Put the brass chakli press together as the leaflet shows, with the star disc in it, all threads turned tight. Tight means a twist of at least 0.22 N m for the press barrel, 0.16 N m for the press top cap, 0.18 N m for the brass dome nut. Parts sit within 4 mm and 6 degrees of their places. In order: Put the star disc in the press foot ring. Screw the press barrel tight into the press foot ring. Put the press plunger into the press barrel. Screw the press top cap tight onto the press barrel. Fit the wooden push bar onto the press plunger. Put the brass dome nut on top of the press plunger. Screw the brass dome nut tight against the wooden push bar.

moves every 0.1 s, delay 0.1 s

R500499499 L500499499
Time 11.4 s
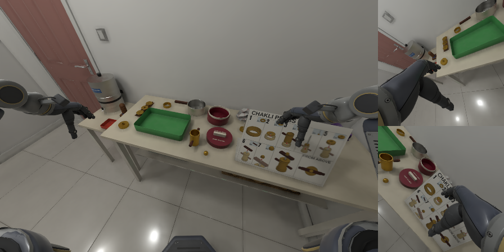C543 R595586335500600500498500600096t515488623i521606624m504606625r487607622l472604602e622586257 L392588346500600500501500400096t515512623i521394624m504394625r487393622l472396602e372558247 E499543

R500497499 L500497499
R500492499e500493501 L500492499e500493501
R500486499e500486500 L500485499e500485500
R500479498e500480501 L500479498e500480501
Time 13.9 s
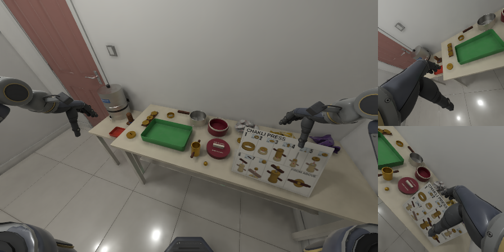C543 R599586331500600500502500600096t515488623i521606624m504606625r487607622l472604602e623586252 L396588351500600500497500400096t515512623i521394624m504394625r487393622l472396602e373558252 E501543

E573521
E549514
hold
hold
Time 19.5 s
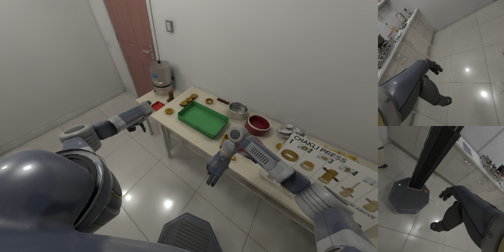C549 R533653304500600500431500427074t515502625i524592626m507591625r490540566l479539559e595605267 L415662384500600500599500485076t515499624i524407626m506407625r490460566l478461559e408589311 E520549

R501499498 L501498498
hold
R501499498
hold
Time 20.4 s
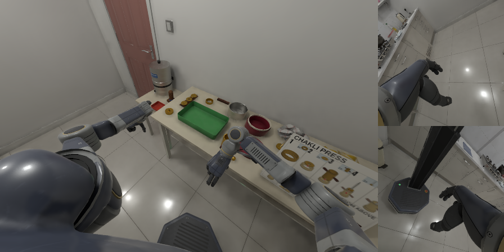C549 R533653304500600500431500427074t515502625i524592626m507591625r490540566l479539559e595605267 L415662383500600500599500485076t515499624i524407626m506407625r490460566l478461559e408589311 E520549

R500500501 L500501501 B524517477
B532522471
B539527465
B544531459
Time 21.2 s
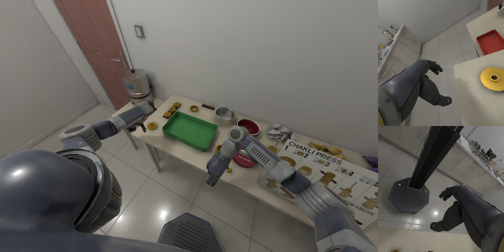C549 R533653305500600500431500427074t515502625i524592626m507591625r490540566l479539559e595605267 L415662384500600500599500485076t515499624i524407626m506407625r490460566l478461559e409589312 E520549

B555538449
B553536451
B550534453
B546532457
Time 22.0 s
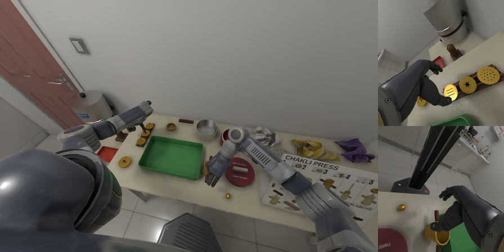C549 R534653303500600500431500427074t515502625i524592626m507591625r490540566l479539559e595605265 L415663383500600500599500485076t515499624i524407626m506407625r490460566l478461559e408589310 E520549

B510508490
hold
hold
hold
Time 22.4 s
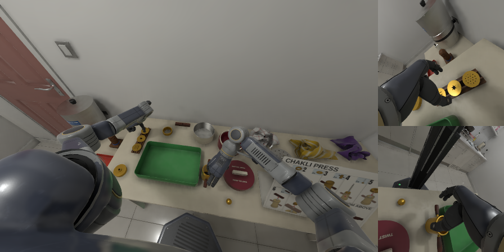C549 R533653303500600500431500427074t515502625i524592626m507591625r490540566l479539559e595605265 L415662382500600500599500485076t515499624i524407626m506407625r490460566l478461559e408589309 E520549

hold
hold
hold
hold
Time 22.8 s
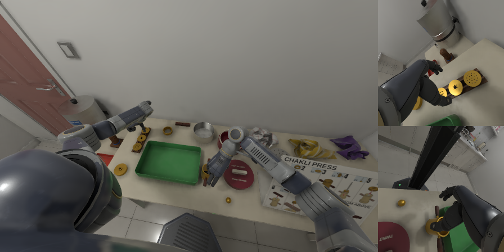C549 R533653304500600500431500427074t515502625i524592626m507591625r490540566l479539559e595605267 L415662384500600500599500485076t515499624i524407626m506407625r490460566l478461559e408589311 E520549

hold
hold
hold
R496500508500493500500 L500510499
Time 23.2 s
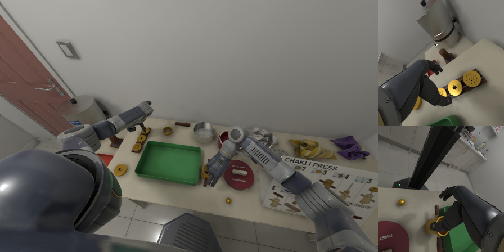C549 R533653304500600500431500427074t515502625i524592626m507591625r490540566l479539559e595605267 L415662383500600500599500485076t515499624i524407626m506407625r490460566l478461559e408589311 E520549

R491501517500485500500 L500522499
R488500520500482500500 L499530499500501500500
R488500520500482500500 L498532499
R488500519501483500500 L499530498
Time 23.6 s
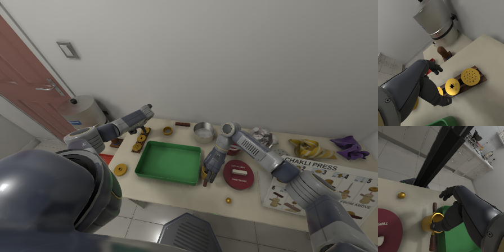C549 R530653310500600499445499416074t515502625i524592626m507591625r490540566l479539559e588601276 L415671383500600500599500484076t515499624i524407626m506407625r490460566l478461559e411593311 E520549

R490500516501485500500 L500527498e513509504
R495499509501491500500 L500522498
L501517498
L501512498
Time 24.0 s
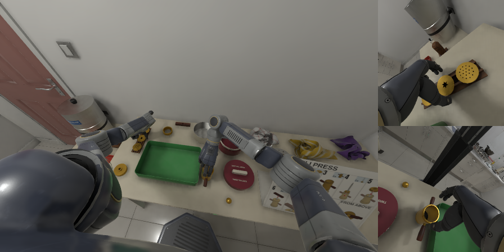C549 R526653317500600500464500407074t515502625i524592626m507591625r490540566l479539559e578595285 L414683383500600500599500484076t515499624i524407626m506407625r490460566l478461559e416598311 E520549

R501500498500500500500 L501507499
hold
hold
hold
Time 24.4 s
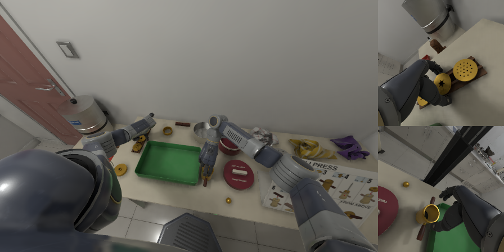C549 R526653318500600500465500406074t515502625i524592626m507591625r490540566l479539559e577595285 L414687383499600500599501484076t515499624i524407626m506408625r490460566l478461559e418600312 E520549

L501495499t500496500i500504500m501504500
L501491499t500495500m500505500
L501491499t500495500i500504500m500505500
Lt500495500i500504500m500505500
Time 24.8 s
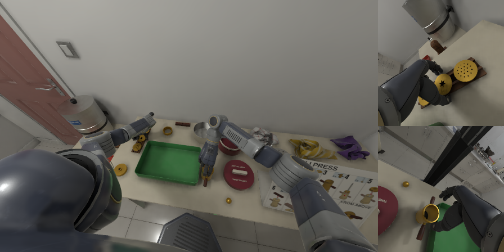C549 R526653317500600500465500406074t515502625i524592626m507591625r490540566l479539559e577595285 L414685383500600500599500484069t515495624i524411626m506412625r490460566l478461559e418599312 E520549

Lt500495500i500504500m500505500
Lt500495500i500504500m500505500
Lt500495500i500505500m500505500
Lt500496500i500505500m500505500
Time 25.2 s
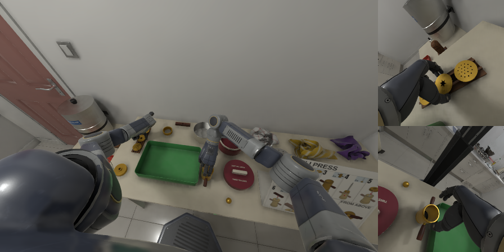C549 R526653318500600500465500406074t515502625i524592626m507591625r490540566l479539559e577595285 L414684383500600500599500484058t515490624i524416626m506417625r490460566l478461559e417599312 E520549

Lt500501500i500505500m500499500
Lt500499500i500500499m500501500
Lt500493500i500501500m500502500r500499499l501499499
Lm500503500r500500497l501500497
Li500503500l501500497
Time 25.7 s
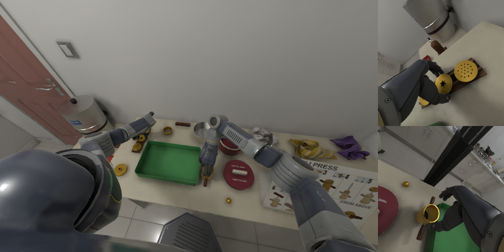C549 R526653317500600500465500406074t515502625i524592626m507591625r490540566l479539559e578595285 L414684383500600500599500484056t515490624i524418625m506418625r490460565l479461559e417599312 E520549

Lm500504500r500500497
Lr500500497l500499498
Li499503500m500504499
Lr500499498l500499498
hold
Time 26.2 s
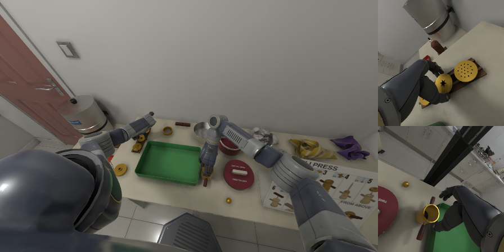C549 R526653317500600500465500406074t515502625i524592626m507591625r490540566l479539559e578595285 L414684383500600500599500484055t515489625i524418625m506419625r490460561l479460555e417599312 E520549

hold
L500485498500503500500r499499499
L502469499500506500500e483486496
L506456502501511500500e478479496
L513452504500516500500e480478496
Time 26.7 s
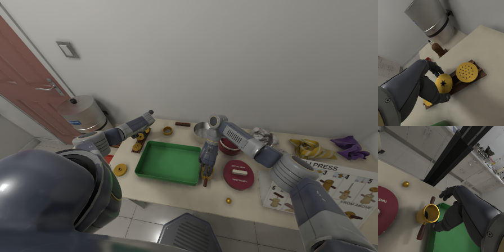C549 R526653317500600500465500406074t515502625i524592626m507591625r490540566l479539559e577595285 L414678383500600500598500480055t515489625i524418625m506419625r490459559l479460554e413596310 E520549

L526458508500522500500e487480500
L538468514500528500500e495483505
L545481518500530500500e504489510
L549491520500531499500e510493513
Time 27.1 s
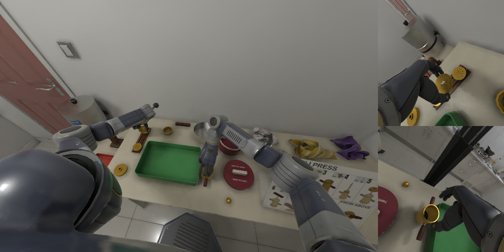C549 R526654318500600500465500406074t515502625i524592626m507591625r490540566l479539559e578595285 L425661388500600500586500449055t515489625i524418625m506419625r490459559l479460554e407587310 E520549

L551499519500531499500e513496513
L549503519501531500500e515498513
L544511517501529500500e517503512
L537519514500526499500e518507510
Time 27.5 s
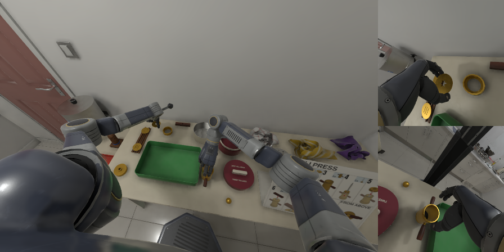C549 R526654317500600500465500406074t515502625i524592626m507591625r490540566l479539559e577595285 L446660396500600500553500415055t515489625i524418625m506419625r490459559l479460554e411585315 E520549

L526527509500521499500e517511507
L516531505501516500500
L508532502501511500500
L503527500501507499500
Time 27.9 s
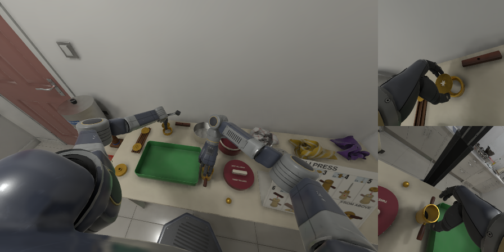C549 R526653317500600500465500406074t515502625i524592626m507591625r490540566l479539559e577595285 L459671401500600500523500403055t515489625i524418625m506419625r490459559l479460554e418589318 E520549

L501515498
L501504498
hold
hold
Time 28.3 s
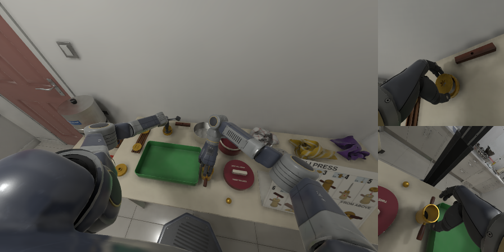C549 R526653317500600500465500406074t515502625i524592626m507591625r490540566l479539559e577595285 L460679402501600500516500401055t515489625i524418625m506419625r490459559l479460554e421593318 E520549

R500509498 L499500498
R500519498 L499502498
R500523498 L499503498
R501522499 L500502498
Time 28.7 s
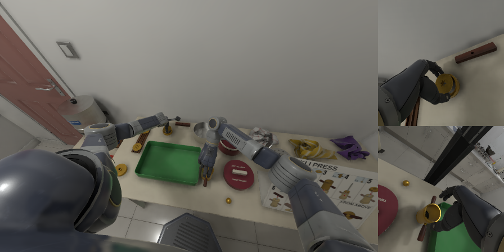C549 R525658317500600500465500406074t515502625i524592626m507591625r490540566l479539559e576597284 L459679402501600500517500401055t515489625i524418625m506419625r490459559l479460554e421594317 E520549

R501521499e493503501 L500503499
R501518498e494501501 L500503499
R501510499
L501499498
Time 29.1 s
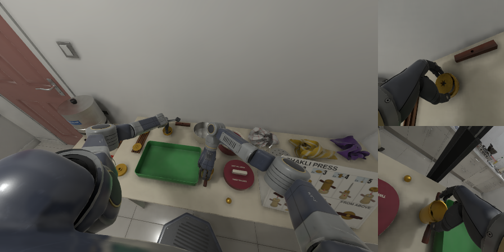C549 R526667317500600500465500406074t515502625i524592626m507591625r490540566l479539559e574599284 L459681402501600500517500401055t515489625i524418625m506419625r490459559l479460554e422594317 E520549

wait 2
Lt500495500i500502500m500502500
Lt500498500i500501500m500501500
Lt500501500i500499500m500499500
Lt500502500i500498500m500498500
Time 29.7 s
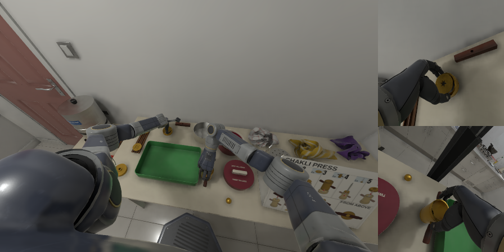C549 R526668318500600500465500406074t515502625i524592626m507591625r490540566l479539559e573599284 L459682402501600500517500401056t515489625i524418625m506419625r490459559l479460554e422595317 E520549

Lt500503500i500496500m500496500
Lt500504500i500495500m500495500
Lt500512500i500488500m500487500r500501503l500501502
R501500498 Lt500513500i500487500m500487500r500501505l500502503
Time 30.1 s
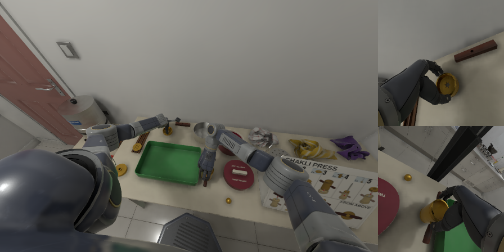C549 R526668318500600500465500406074t515502625i524592626m507591625r490540566l479539559e573599284 L459682402501600500517500401065t515493625i524413626m506413625r490459559l479460554e422595317 E520549

Ll501502503
Ll501501502
Lr500500502l501500502
Lr500500502
hold
Ll500499501
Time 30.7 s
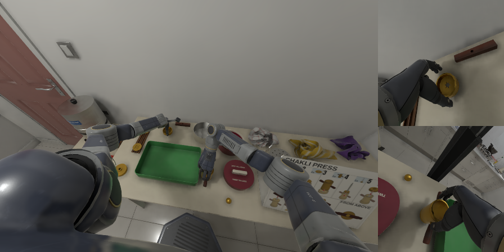C549 R526668317500600500465500406074t515502625i524592626m507591625r490540566l479539559e573599284 L459682402501600500517500401089t515505625i524401626m506402625r490460566l479462559e422595317 E520549

hold
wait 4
L501503499
L501508499500500501500
L501510499
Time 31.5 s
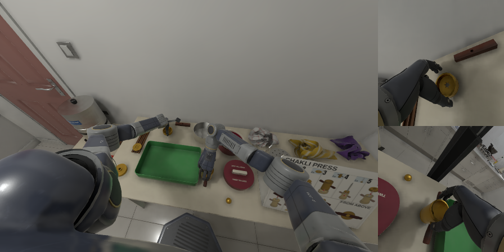C549 R526668317500600500465500406074t515502625i524592626m507591625r490540566l479539559e573599284 L459683402501600500517500401089t515505625i524401625m506402625r490460566l479461559e422595317 E520549

L501509499
L500505499
hold
hold
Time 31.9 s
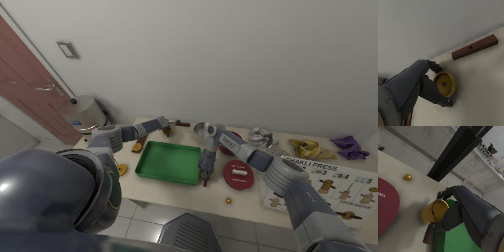C549 R526668317500600500465500406074t515502625i524592626m507591625r490540566l479539559e573599284 L459686402500600500517500401089t515505625i524401625m506402625r490460566l479461559e425597317 E520549

hold
Rt500504500i500496500m500495500 Lt500496500i500505500m500505500
hold
Rt500504500m500495500 Li500504500m500505500
Rt500504500i500497500m500495500 Lt500497500i500504500m500505500
Rt500504500i500496500m500495500 Lt500497500i500504500m500505500
